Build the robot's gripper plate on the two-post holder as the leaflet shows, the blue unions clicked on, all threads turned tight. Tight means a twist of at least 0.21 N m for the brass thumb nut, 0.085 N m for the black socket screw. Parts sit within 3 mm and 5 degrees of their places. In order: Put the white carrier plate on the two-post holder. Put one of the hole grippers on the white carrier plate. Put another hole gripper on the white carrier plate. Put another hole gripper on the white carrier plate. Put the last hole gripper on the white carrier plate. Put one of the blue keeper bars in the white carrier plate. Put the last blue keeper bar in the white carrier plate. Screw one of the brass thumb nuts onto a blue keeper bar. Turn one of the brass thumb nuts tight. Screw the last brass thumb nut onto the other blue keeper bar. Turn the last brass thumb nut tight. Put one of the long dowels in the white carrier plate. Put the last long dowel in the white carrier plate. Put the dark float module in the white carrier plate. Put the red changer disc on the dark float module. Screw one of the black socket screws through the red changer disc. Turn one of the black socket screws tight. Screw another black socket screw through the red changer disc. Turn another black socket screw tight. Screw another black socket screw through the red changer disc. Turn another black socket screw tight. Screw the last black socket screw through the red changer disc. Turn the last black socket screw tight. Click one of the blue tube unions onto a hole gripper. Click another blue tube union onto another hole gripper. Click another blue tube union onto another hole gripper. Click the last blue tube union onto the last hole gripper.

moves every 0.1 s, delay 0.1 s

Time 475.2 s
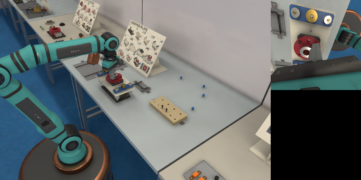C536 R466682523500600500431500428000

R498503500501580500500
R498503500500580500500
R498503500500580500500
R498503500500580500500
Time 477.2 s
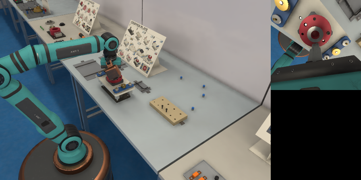C536 R465682523501600500598499478000

R498503501500557501500
R498503501501535500500
hold
hold
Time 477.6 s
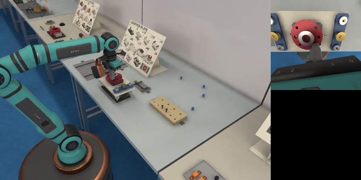C536 R465682523501600500570499428000

R499503501500502501500
hold
hold
R499500501
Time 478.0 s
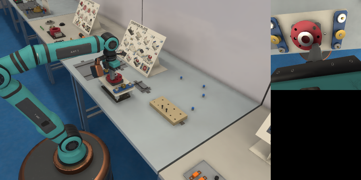C536 R465682523500600500568499427000

R499497501500497500500
R499496501500477500500
R499496500500455500500
R499497500500436500500
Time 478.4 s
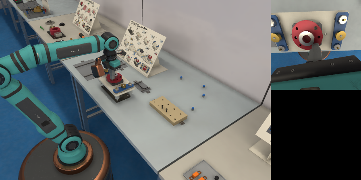C536 R465681523500600500580500440000

R499498500500427500500
R499499500500423500500
R499499500500422500500
R499499499500421500500
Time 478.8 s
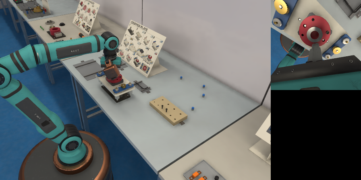C536 R465681523500600500599500513000

R499499499500421500500
R499499499500421500500
R499499500500421500500
R499499500500421500500
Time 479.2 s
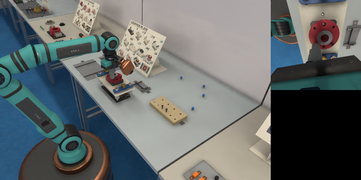C536 R465681523500600500557501582000

R499499500501421500500
R499500500501421500500
R499500499501421500500
R499499499500421500500
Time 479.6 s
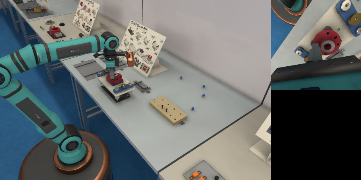C536 R465681523500600500477500597000

R500499499500422500500
R500499500500422500500
R500499500501421500500
R499499500501421500500
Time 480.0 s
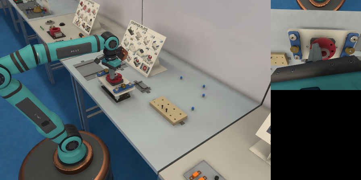C536 R465681523500600500413500549000

R499499500500421500500
R499499500500421500500
R500499500500421500500
R500499499500421501500
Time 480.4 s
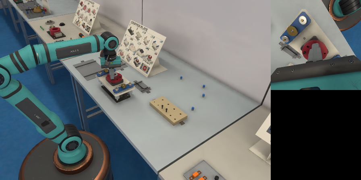C536 R465681523501600500405501468000

R499499499500422500500
R499500500499422500500
R499500500499421500500
R499500500499421500500
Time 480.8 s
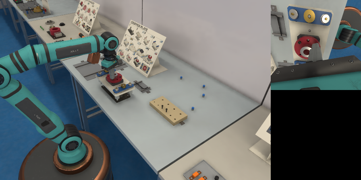C536 R465681523500600500450501413000

R500500500500425500500
R500502500500444500500
R500505500500471500500
R499505500499509500500
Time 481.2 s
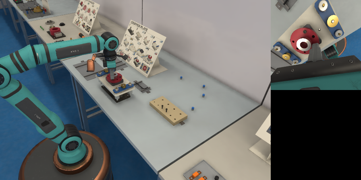C536 R465682523500600500524500403000

R499503499499541500500
R499503499500563500500
R499503499500574500500
R499503499501578500500
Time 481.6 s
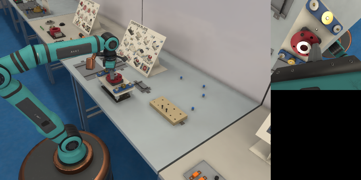C536 R465682523501600500475500403000

R498503499500580500500
R498503500501580500500
R498503500500580501500
R498503500501580501500
